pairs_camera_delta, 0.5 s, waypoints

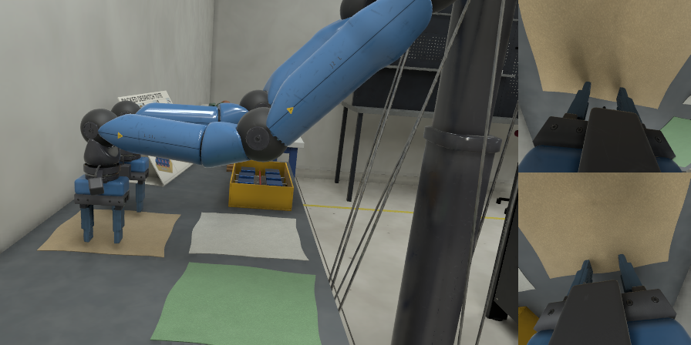R -329 83 1062, -7 97 25, -100 -6 -5, 50. L -322 130 878, -7 97 24, 100 6 6, 50. Base. Camera 1193, 7 -97 -25

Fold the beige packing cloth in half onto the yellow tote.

R: position x=-1 y=+13 z=+4 rotation rx=+0.0 ry=-0.1 rz=+0.3 | L: position x=-1 y=+12 z=+4 rotation rx=+0.0 ry=-0.1 rz=+0.4 | base forward=+0 left=+0 turn_left=+0.0
